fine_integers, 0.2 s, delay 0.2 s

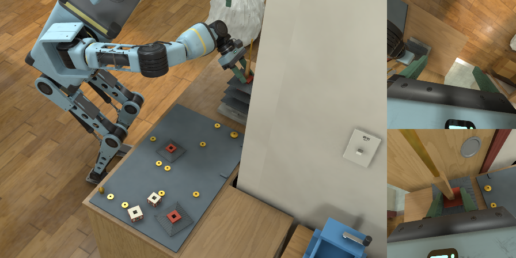R 694 -65 940, 70 -22 -68, -30 -95 0, 41. L 566 162 1130, 0 0 -100, 0 100 0, 110. Base. Camera 854 -1401 2143, -17 64 -75, 96 29 2
69404,-6498,93952,27402,-4274,11915,4131,56622,16208,113021,-21,-31412,9,11000,0,0,0

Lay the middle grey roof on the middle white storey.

69064,-6399,94050,27453,-4288,11833,5631,56647,16210,113009,-19,-31409,8,11000,-1,-2,0
